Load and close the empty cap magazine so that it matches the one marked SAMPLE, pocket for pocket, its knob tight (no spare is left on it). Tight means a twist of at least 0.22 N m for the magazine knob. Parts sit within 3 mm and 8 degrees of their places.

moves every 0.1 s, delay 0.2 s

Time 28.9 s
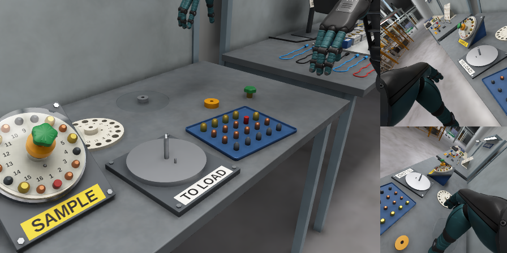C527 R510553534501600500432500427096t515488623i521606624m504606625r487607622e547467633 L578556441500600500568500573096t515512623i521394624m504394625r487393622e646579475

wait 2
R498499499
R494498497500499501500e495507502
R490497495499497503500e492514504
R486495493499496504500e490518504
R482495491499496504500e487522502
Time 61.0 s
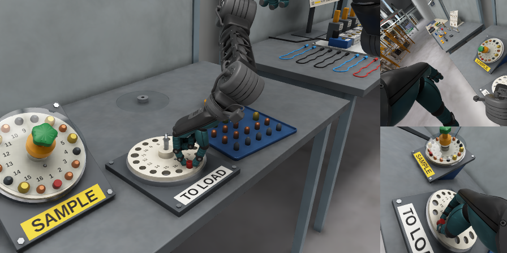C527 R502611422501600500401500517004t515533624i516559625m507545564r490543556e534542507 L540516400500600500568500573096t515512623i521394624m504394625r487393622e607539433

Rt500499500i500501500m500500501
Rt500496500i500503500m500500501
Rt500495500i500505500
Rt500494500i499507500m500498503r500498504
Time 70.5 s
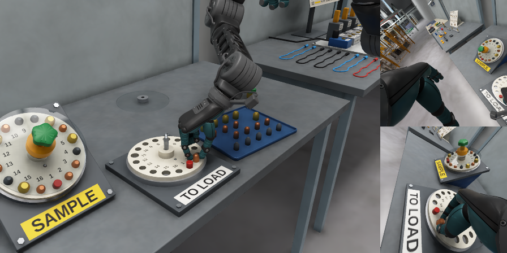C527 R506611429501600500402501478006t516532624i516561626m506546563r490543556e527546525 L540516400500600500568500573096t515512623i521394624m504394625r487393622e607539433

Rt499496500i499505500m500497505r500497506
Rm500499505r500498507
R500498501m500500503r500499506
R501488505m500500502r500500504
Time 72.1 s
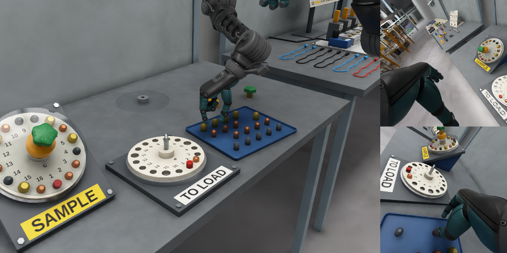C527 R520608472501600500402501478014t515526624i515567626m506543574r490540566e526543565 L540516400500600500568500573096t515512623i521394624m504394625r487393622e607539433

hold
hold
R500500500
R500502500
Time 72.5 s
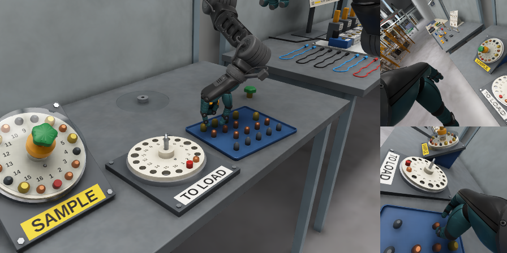C527 R520611474501600500402501478014t515526624i515567626m506544574r490540566e527542568 L540516400500600500568500573096t515512623i521394624m504394625r487393622e607539433

R499509500
R499516501500500501500
R499516500
R500513500
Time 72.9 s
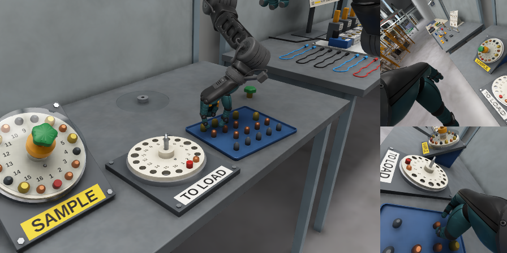C527 R520614474501600500402501479014t515526624i515567626m506544574r490540566e527542567 L540516400500600500568500573096t515512623i521394624m504394625r487393622e607539433

hold
R500502500
hold
hold
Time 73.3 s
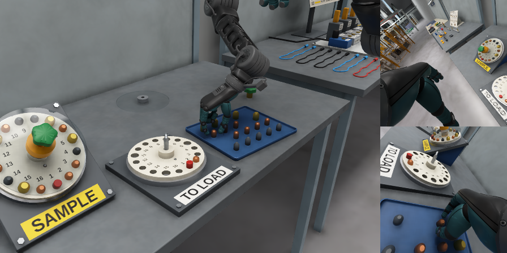C527 R520618474500600500402500479014t515526624i515567626m506544574r490540566e528543566 L540516400500600500568500573096t515512623i521394624m504394625r487393622e607539433

Rt500504500i500494500
hold
Rt500504500i501494500
Rt500503500i501494500
Rt500503500i501494500
Rt499503500i500494499
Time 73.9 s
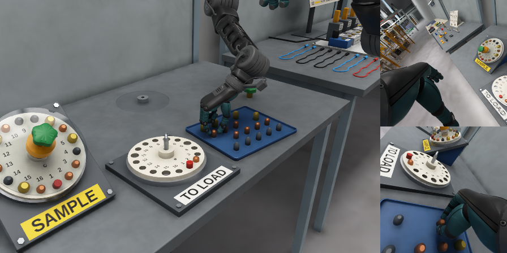C527 R520618474500600500402500479007t515530624i516561626m506544574r490540566e528543566 L540516400500600500568500573096t515512623i521394624m504394625r487393622e607539433

Rt500503499m500500499
Rt501507498i501492497m500500497r500500498
Rt501512496i502489495r500500497
Ri502490496m501500497
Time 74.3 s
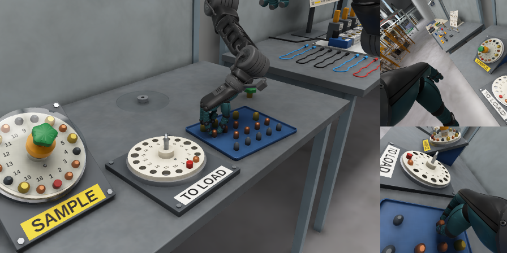C527 R520618474500600500402500479005t515531624i516558626m506544574r490540566e528543566 L540516400500600500568500573096t515512623i521394624m504394625r487393622e607539433

R500493500t501512497i502489497m501500497r500500497
R499480499i502489497m500500497r500500497
R496472489500496500500i502488496m500500497
R490472472500491500500m500500497r500501497e485499485
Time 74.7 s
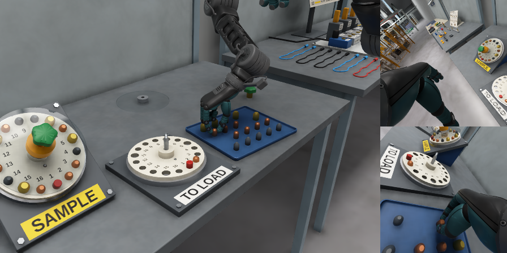C527 R520616474500600500402500479004t516532624i516558626m507544570r490541562e528543566 L540516400500600500568500573096t515512623i521394624m504394625r487393622e607539433

R486478457500488500500e482501473
R483484449500486499500m500500497r500501497
R483488448500486499500
R483489449500486500500m500500497r500501498
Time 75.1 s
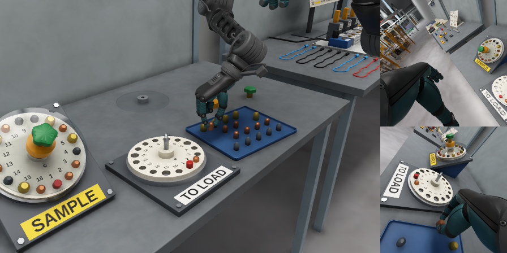C527 R516606461500600500406500466004t515532624i517557626m507544567r490542559e523543561 L539516400500600500568500573096t515512623i521394624m504394625r487393622e607539433

R485493454499487500500
R487500460499489500500e489497470
R491508472500492500500
R495515486500495500500
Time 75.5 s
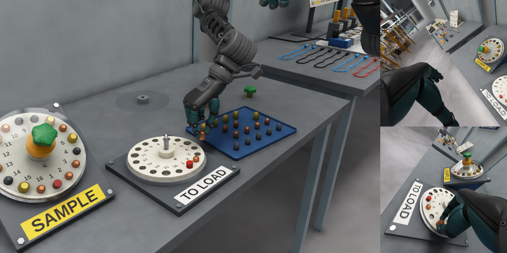C527 R509603441501600500415500448004t515532624i517557626m507544564r490543557e518543546 L540516400500600500568500573096t515512623i521394624m504394625r487393622e607539433

R499516497
R500509502
R500502501
hold
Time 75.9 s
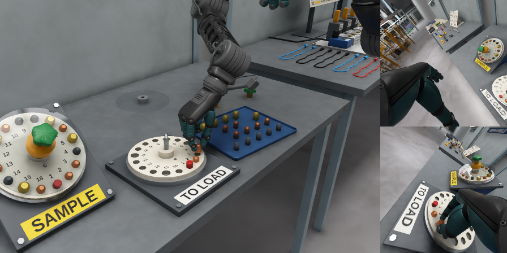C527 R507608436501600500418501443004t515532624i517557626m507544563r490543557e517543540 L540516400500600500568500573096t515512623i521394624m504394625r487393622e607539433

hold
R499501500
R498502500
R498504500
R499505500
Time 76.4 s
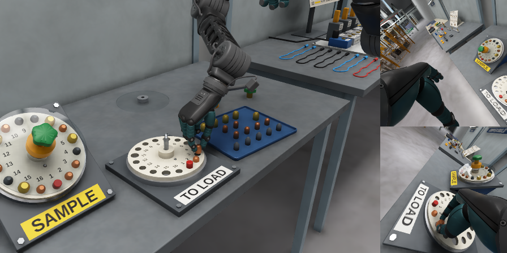C527 R507608436500600500418500443004t515532624i517557626m507544563r490543557e517543540 L540516400500600500568500573096t515512623i521394624m504394625r487393622e607539433

R500504499
R500503500
R500502500
hold
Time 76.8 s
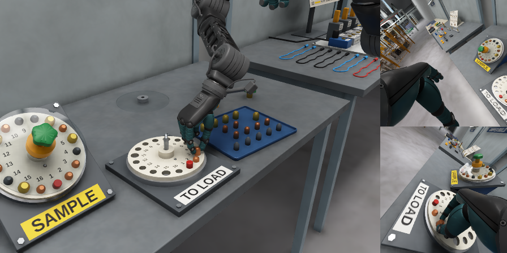C527 R506610436501600500418500443004t516532624i517557626m507544563r490543557e517543540 L540516400500600500568500573096t515512623i521394624m504394625r487393622e607539433

hold
hold
R500500500500499500500t501506498i501494498
Rt499500500i500499500
Rt500498500i500502500
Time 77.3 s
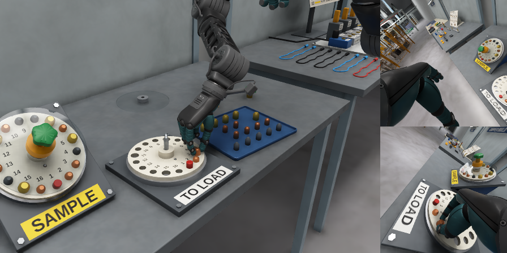C527 R506611436500600500418500443004t516532624i517557626m507544563r490543557e518543540 L540516400500600500568500573096t515512623i521394624m504394625r487393622e607539433

Rt500496500i500504500
Rt500493500i499510499m500500502r500499502
Rt500495500m500499505r500499505
Rt500499500i499505500m500499504r500499505
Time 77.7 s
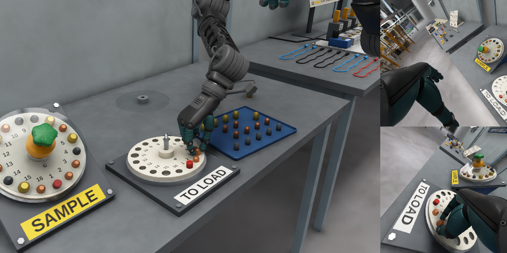C527 R506611436500600500418500442008t515529624i517560626m507544563r490543557e517543540 L540516400500600500568500573096t515512623i521394624m504394625r487393622e607539433

Ri499501500m500499507r500499506
R502494501500501500500m500500506r500499505
R506483504
R516480512500505500500
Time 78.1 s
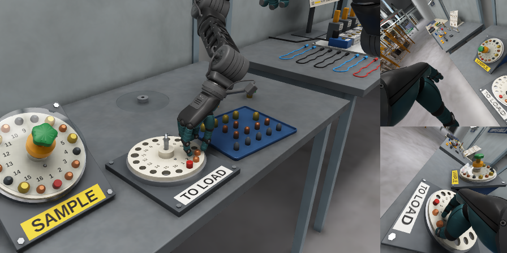C527 R506611436500600500418500442015t515526624i515568625m507543569r490541562e517543540 L540516400500600500568500573096t515512623i521394624m504394625r487393622e607539433

R530489523500512500500m499501501
R542499530500517500500e525510514
R546504532500519500500m500500501e529511513
R541506530500518500500e530510511
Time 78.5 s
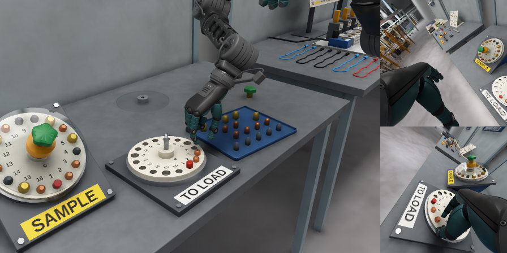C527 R513604441500600500414500449014t515526624i515568625m506543573r490540566e520545544 L539516400500600500568500573096t515512623i521394624m504394625r487393622e607539433

R537509527501516500500e528509509
R528511520501512500500
R516515511500507500500
R506514504500503500500
